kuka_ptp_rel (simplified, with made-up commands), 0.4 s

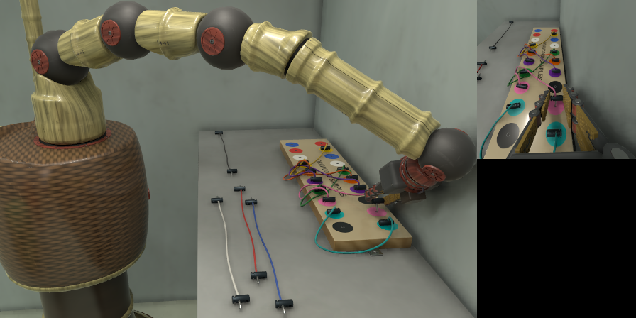R joints 49 72 9 37 42 93 46, 641 -429 68, 25 73 -64, 96 -29 4, 28. Torso joints 207. Base. Camera 55 -1056 475, 35 86 -37, 93 -37 0

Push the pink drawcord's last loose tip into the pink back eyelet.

PTP_REL {A1 -0.01, A2 0.61, A3 0.03, A4 -0.30, A5 0.00, A6 -0.25, A7 -0.21}
GRIP(26.6)
